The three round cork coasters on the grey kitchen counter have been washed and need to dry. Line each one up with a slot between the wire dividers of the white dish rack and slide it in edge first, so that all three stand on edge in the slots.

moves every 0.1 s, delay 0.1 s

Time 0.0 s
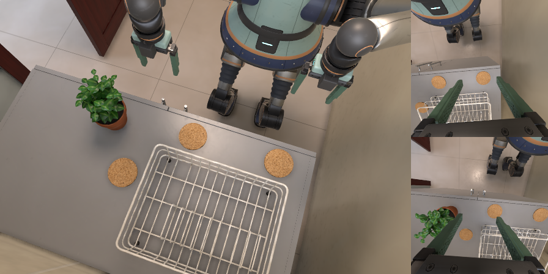C572 R473673358500600501594500467080e458629424 L572672334501600501595500467080e638624359

hold
R500497500 L500497500
R500490500e500491500 L500490500e500491500
R500482500e500482500 L500482500e500482500
R500476500e500477500 L500476500e500477500
R500477500e500478500 L500477500e500478500
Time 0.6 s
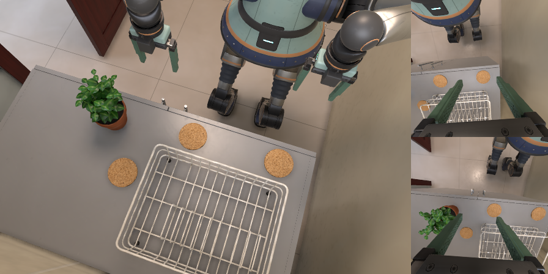C572 R473667358500600501594500467080e458625424 L572666334500600501595500467080e638620359

R500480500e500479500 L500479500e500478500
R500487500e499483501 L500486500e501482499
R500494500
hold
hold
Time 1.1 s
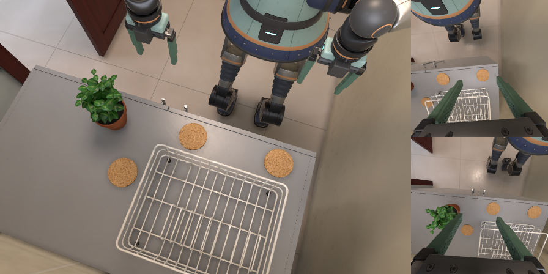C572 R473660358500600501594500467080e458616424 L572659334501600501595500467080e638611358

hold
hold
R501500500500503498490 L500493500
R501503500500507496500 L500485500
R503511499499511490500 L500475501
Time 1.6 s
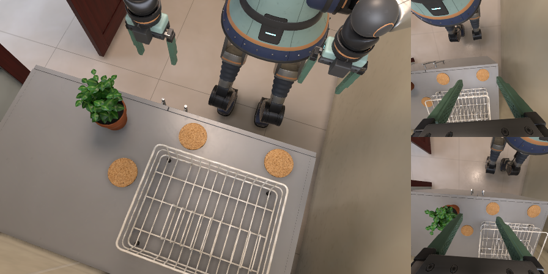C572 R473660357502600501593498464074e458616424 L572657334500600501595500468080e638611359

R506519497499515484500 L500469501
R508531495498520478500 L500472501
R511541492497523473500e470539515 L500481500e493493506
R513546490497523471500 L500491500
R513548489497524472500 L500497500
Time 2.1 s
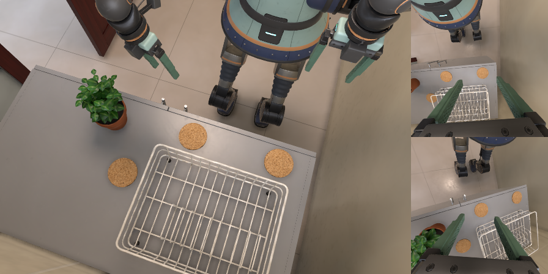C572 R477675355537593491570466437070e448628429 L572644334500600500595500467080e634607361

R514549486497525473500e479547520
R514549485498525473500e484544519
R513548483499526475500e490535516
R514548481500528476500
R515546479502530478500
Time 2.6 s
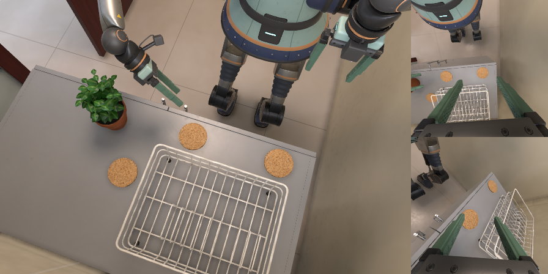C572 R485702347566566463511443418070e438650438 L572644334501600500595500468080e634607362

R514545478504531479500
R513542477507532480500
R513538476509532482500
R514535475511532484500 L500500500
R514530474513532486500
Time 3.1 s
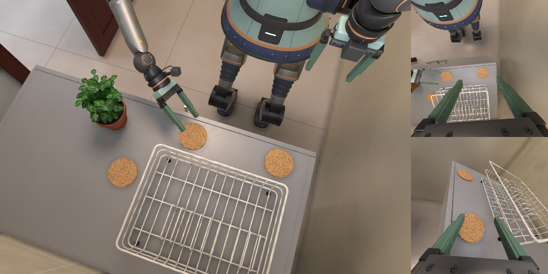C572 R492724334555549433444462426070e437662435 L572644334501600500595500468080e634607362

R513524474516531488500
R510518475517530489500e519478447
R505513478516526492500e523477452
R501509481514520494500e523480461
R497505485510514496500e517485475
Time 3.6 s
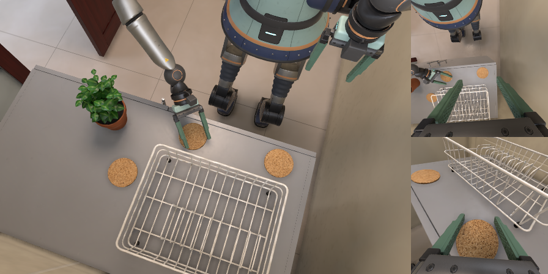C572 R498735321528562427408494461070e445655411 L572644334501600500595500468080e634607361

R495503490506508498500e510492487
R496501494e505496494
R499501498501501500500
hold
R500499500
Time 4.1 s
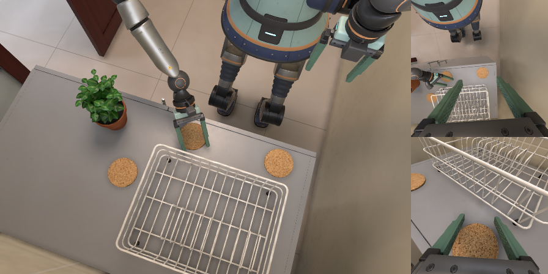C572 R496736317521567429404500471070e450650403 L572644334501600501595500468080e634607362

hold
hold
R501502499500502500500
R501506497500504500500e498512499
R503511496
R503513496
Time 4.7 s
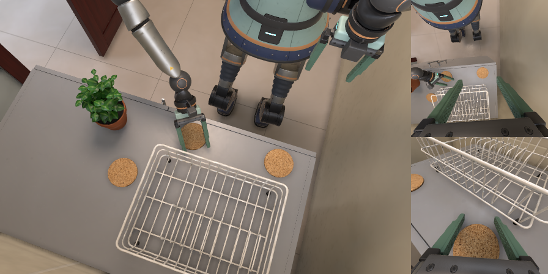C572 R496737317519567429404500474070e450652402 L572644334501600500595500468080e634607362

R502508502
R499503510499501499500e491511511
R497500517498504499500e485519521
R497500521497506499500e485522523
R499500527498505499500e487514523
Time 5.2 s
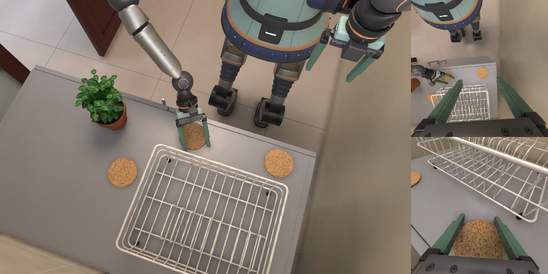C572 R496741320517566427403500477070e447660406 L572644334501600500595500468080e634607362

R502500532499502500500
R503502527502498500500
R503501519504496500476e495497512
R501496510503497501500e497495508
R501489505500497501500e496499511
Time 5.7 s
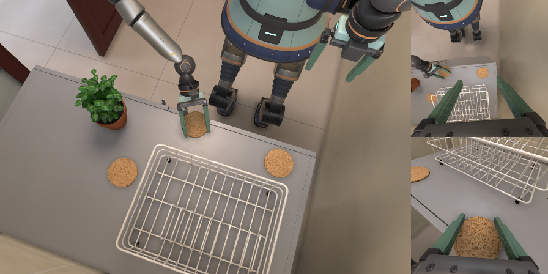C572 R497740333516565426402500478065e442663416 L572644334501600501595500468080e634607361

R500484504493493504500
R499484510488488507500
R498485516482483510500
R498487521479480513500
R498490524478481516500
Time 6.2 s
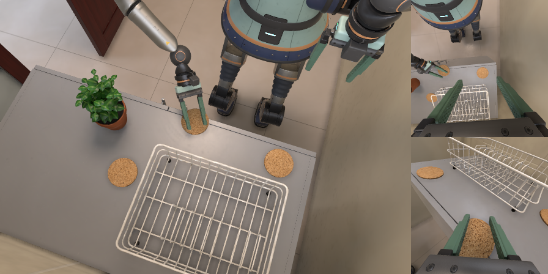C572 R497733338523555420408485463046e438666429 L572644334500600501595500468080e634607362

R498493525478482518500e500520548
R498498525480485521500e503517541
R497502527481487523500e504509534
R499505527481489525500e503504525
R499509526481491528500
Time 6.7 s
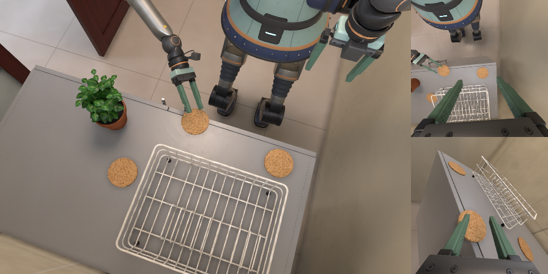C572 R495730352534534412436440452046e437674453 L572644334501600501595500467080e634607361

R501511522480492529500
R502513517480493530500
R503512511482493528500
R504509504485493523500
R504506499488494517500
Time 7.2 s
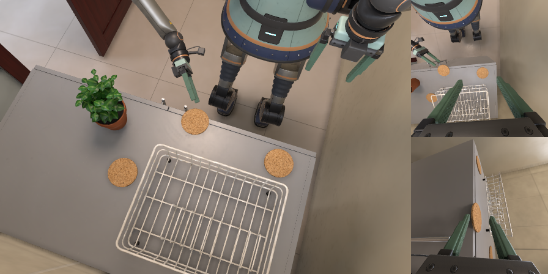C572 R495736362533520408485405474046e438678456 L572644334501600501595500468080e634607361

R503504498492495511500
R502501498496497506500
hold
hold
R499500500500500500500
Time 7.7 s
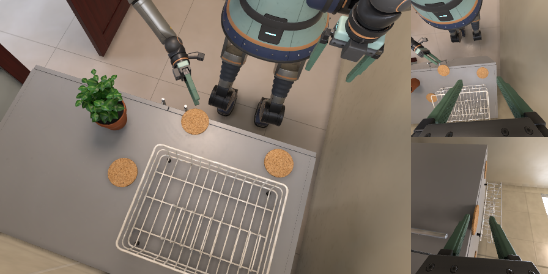C572 R497738362537514408505401487046e439680453 L572644334501600500595500468080e634607362

hold
hold
hold
R501503494
R502505488
R504505484500499500500
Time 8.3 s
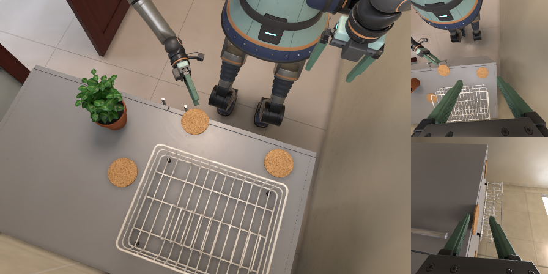C572 R497739361537514408505401487046e439681452 L572644334501600500595500468080e634607362

R505504483
R506503485
R506502487500501500470
hold
hold
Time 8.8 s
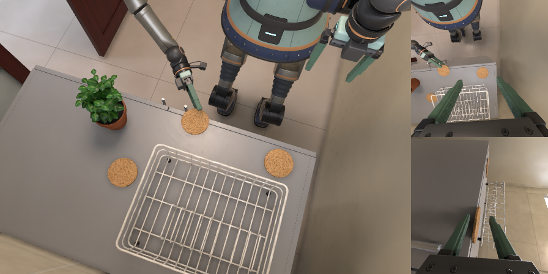C572 R499741352538514408505401487043e440686446 L572644334501600500595500468080e634607362

hold
R500500500500500500475
hold
hold
hold
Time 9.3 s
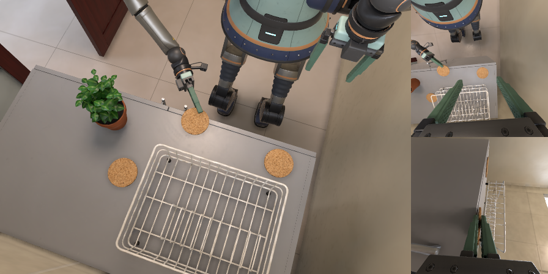C572 R500741352537513408505401488005e440686445 L572644334501600500595500468080e634607362

hold
hold
R499491498
R497479494
R495464488501500499500
R494453483500501497500
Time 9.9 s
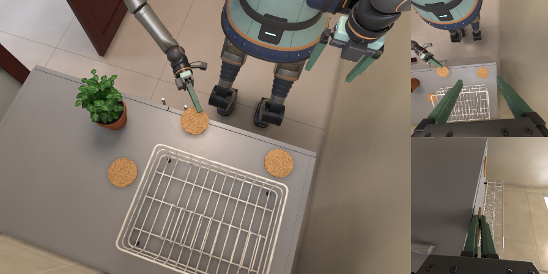C572 R499736351537514408505401487005e439684447 L572644334501600501595500468080e634607361

R494448480500502495500e496480504
R493448478500503494500
R492449474500505492500
R491451471501506489500
R490456467501508485500
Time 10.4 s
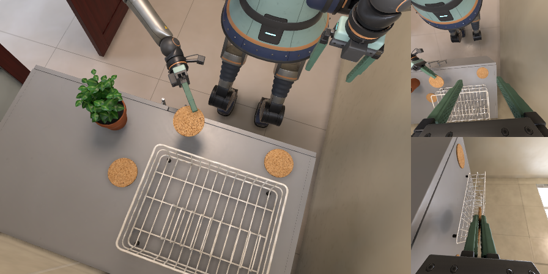C572 R495710340534511407495401486005e437675449 L572644334501600501595500468080e634607362

R490462463501510481500
R488469456502513475500
R487476451504515471500
R486486449505517469500
R486494446505518467500
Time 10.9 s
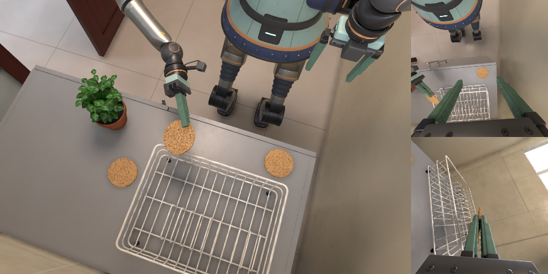C572 R490690318518504402455412488005e438674433 L572644334501600500595500468080e634607362

R486501445506518467500e519506447
R487505445507518467500e523504448
R487507446507518467500e527502450
R488509445507518467500e532502451
R488508447508517468500e536499453
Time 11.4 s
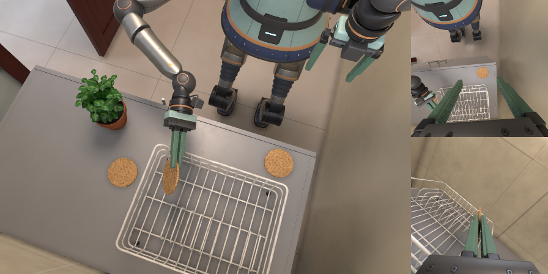C572 R483689288489514402411455503005e449676405 L572644334501600500595500468080e634607362

R489508448509517468500
R491506456508515472500
R493505466506512477500
R495503479504509483500
R497503491502505490500
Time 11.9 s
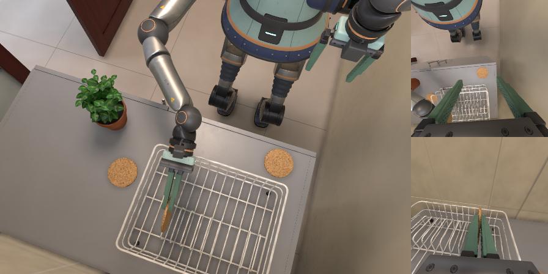C572 R478691263476537410404504527005e468673384 L572644334501600500595500468080e634607361

R498502497501503495500
hold
hold
R499500500
hold
hold
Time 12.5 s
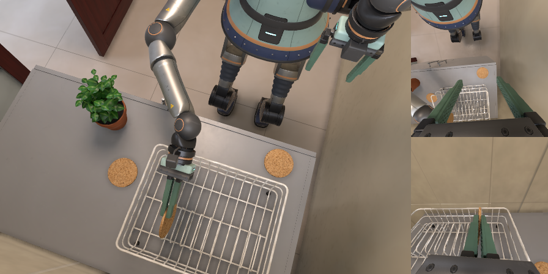C572 R477692260475541412406512532005e472673381 L572644334501600500595500468080e634607361

R499506497
R497512494500499500500
R499521495
R501528499
R502532500
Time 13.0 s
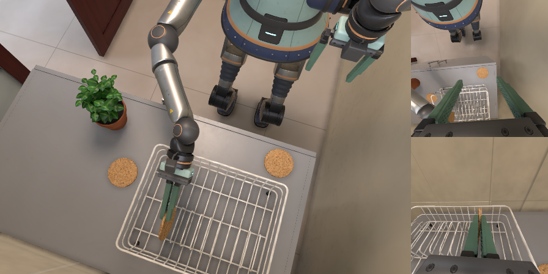C572 R477699258476541412406512531005e474674380 L572644334501600500595500468080e634607361

R502531499
R501526500
R501519500
R501513500
R501508500500500500520
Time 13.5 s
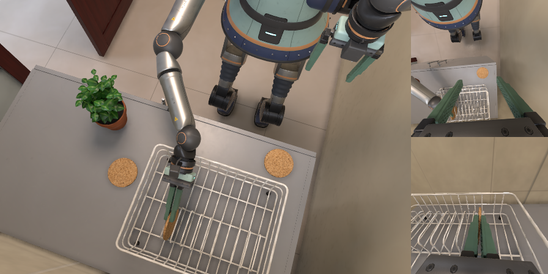C572 R477712258476541412406512531005e477682381 L572644334501600500595500468080e634607361

hold
hold
hold
hold
R499491500
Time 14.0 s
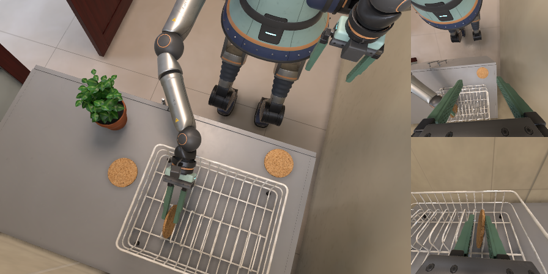C572 R477714258476541412406512531025e477683381 L572644334501600500595500468080e634607361

R496482501501501500540
R489478505502503500540
R481479509504506499540
R467480514505510499532
R457483518505511499500
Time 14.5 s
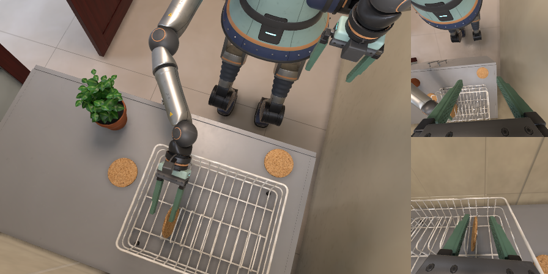C572 R471704261471545415408512538052e474678381 L572644334501600501595500468080e634607361

R452489521506511499500
R451494521507510499500
R451500520507510499500
R452509520508509499500
R454521520509508498500
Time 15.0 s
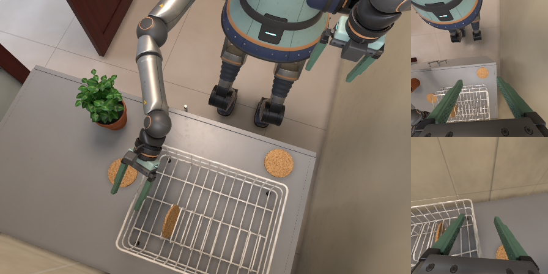C572 R445701272456554429418508556070e466673385 L572644334500600501595500468080e634607361

R461530519508506498500
R467540518507505499500
R475544515506504499500
R482547514505504499500
R487546513504503499500
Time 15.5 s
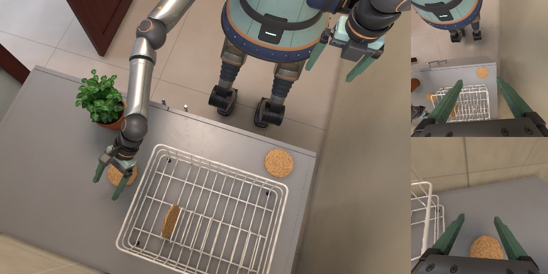C572 R427720281451565441424502565070e465677387 L572644334501600500595500468080e634607361

R491537510
R495523506501501500500
R498511503
R499505501
R500501500
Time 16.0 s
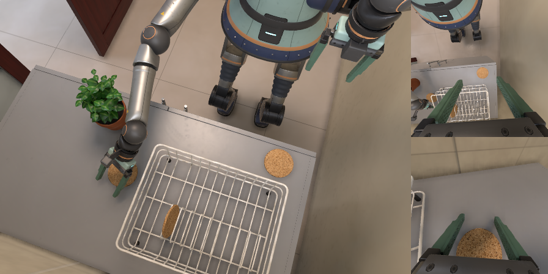C572 R423734285450567445426500567070e467683387 L572644334501600500595500468080e634607361

hold
hold
R500505502
R501511503
R501514504
R502513504
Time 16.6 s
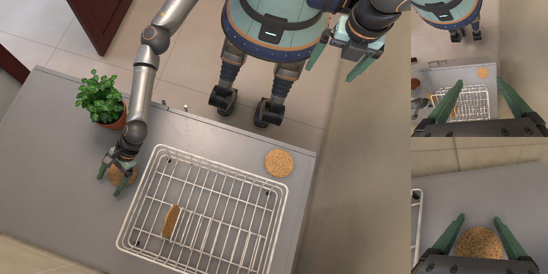C572 R423736286450567445426500567070e467684388 L572644334501600500595500468080e634607361

R505508507
R509502512e483501514
R512500521502500499500e476498521
R515500530503501498500
R517501535503500497500
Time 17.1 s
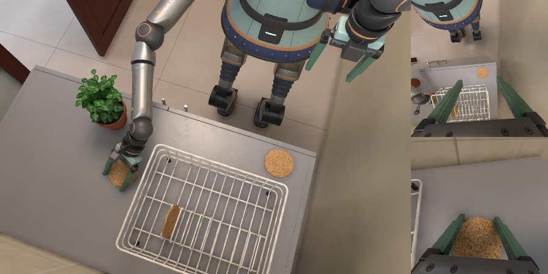C572 R427740291450567445426500567070e460686394 L572644334501600501595500468080e634607361

R519501535502499497500
R521500534502497498500
R522500533502496499500
R523500533501495499500
R523501533501493500500
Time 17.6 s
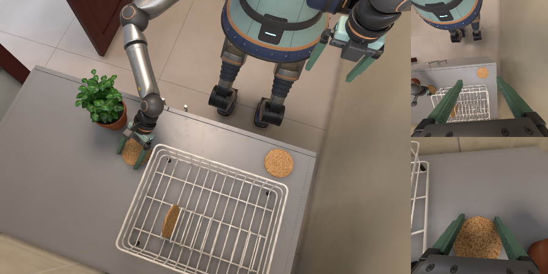C572 R438740310455571446424500565070e448686410 L572644334501600501595500468080e634607361

R522500533500492500500
R522501533499491500500
R522500533499490501500
R522500534499489501500
R520500534498488501500
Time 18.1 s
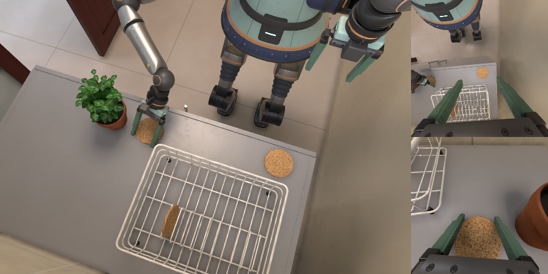C572 R450741328463571440415500552070e441684427 L572644334501600501595500468080e634607361

R518501533497487501500
R514501527498489501500
R510500521498491501476
R505494510499494501500
R501489503500497503500
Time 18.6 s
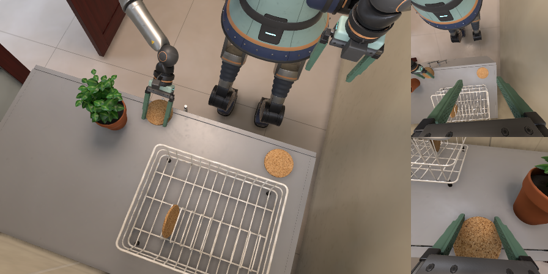C572 R459740344475567430406500534065e438680444 L572644334501600501595500468080e634607361

R499485498498495509500
R500486500497491515500
R503485504494486521500
R506483507492483526500
R509483512491481528500
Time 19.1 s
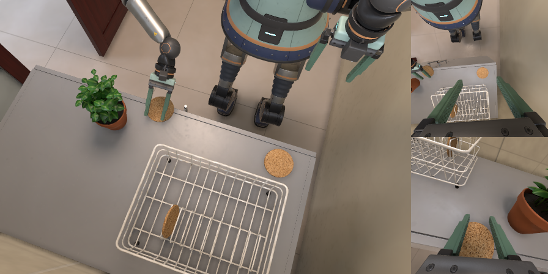C572 R460733346473557423404481520046e438678448 L572644334501600501595500468080e634607361

R512486517491480529500
R514491522492481531500
R515497526494482532500
R515503530496484533500
R514508532497486534500
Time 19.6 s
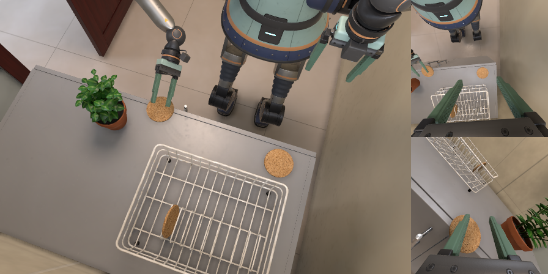C572 R466728356478531408426433494046e438674459 L572644334501600501595500468080e634607361

R512513530498488535500
R510516524498489533500
R508516514499491529500
R505513505499493523500
R502508499500495515500
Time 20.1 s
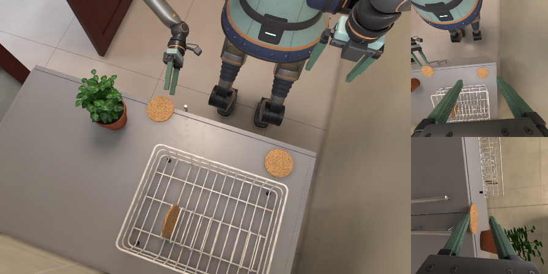C572 R472735370485517403481403486046e439677461 L572644334501600501595500468080e634607361

R500504497500496509500
R500501497500498504500
R500501498
R500501499500500500500
hold
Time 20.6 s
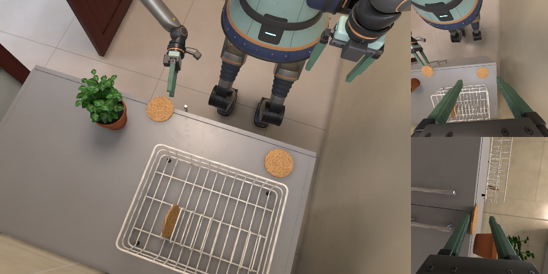C572 R472738369489514402498401486046e440679460 L572644334501600500595500468080e634607361

hold
R500503496
R499507491e500507490
R498507487
R498504484
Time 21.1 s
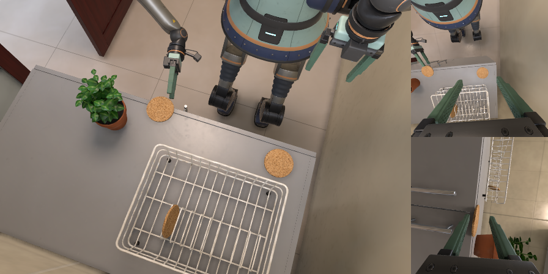C572 R472739368489514402498401486046e440681458 L572644334501600500595500468080e634607361

R499503485
R499502487500500500470
R499501493
R499499498
hold
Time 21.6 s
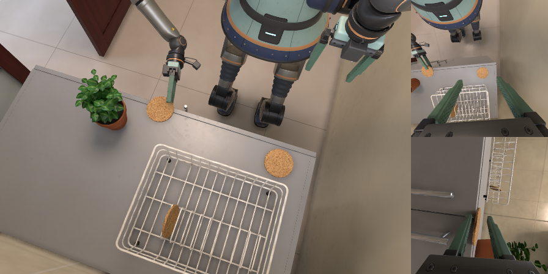C572 R472741361489514402498401486031e440684454 L572644334501600500595500468080e634607361

hold
R500500500500500500484
hold
hold
hold
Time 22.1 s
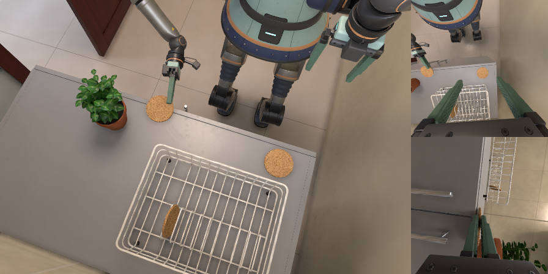C572 R471740361489514402498401486006e440683454 L572644334501600500595500468080e634607361

hold
hold
R499493497
R498483492501501498500
R495469483499502494500
R492461475499503490500
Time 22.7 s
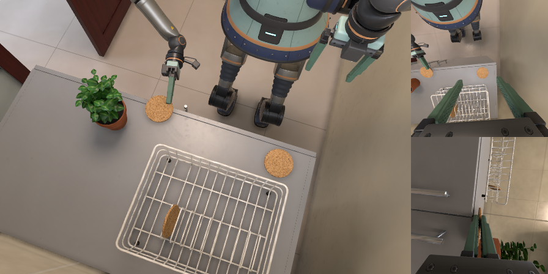C572 R471737359488514402497401486005e439682455 L572644334501600501595500468080e634607361

R492457471498504488500
R494457469498505487500
R496457467497506485500
R497459466497506484500
R499461464497506483500
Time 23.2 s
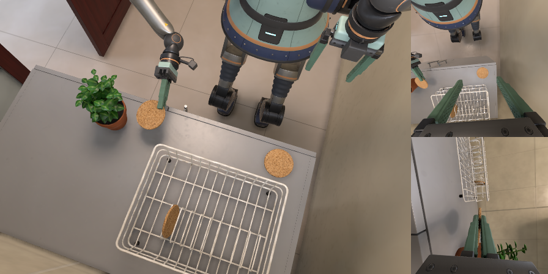C572 R468715344483514402474404491005e438677453 L572644334501600500595500468080e634607361

R500464462497506482500e499501468
R502467460498507481500
R504469458498507480500
R506473456498508479500
R507476455498508478500
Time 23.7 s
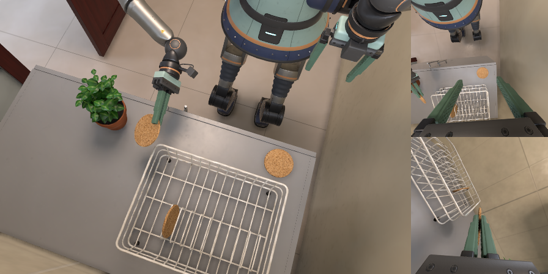C572 R468695323477516404442418500005e438678435 L572644334501600500595500468080e634607361

R508479453498507478500
R509483452498507478500
R510487451498508478500
R511490450499507477500
R512495450499507477500
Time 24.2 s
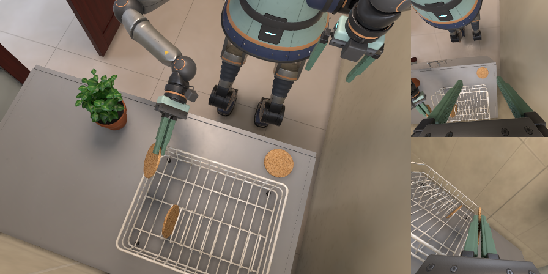C572 R473684297471524407415448513005e447679408 L572644334501600500595500468080e634607361

R512497450499507478500
R513502449499507478500
R513506449499507477500
R512512453500507477500
R511516459500506479500
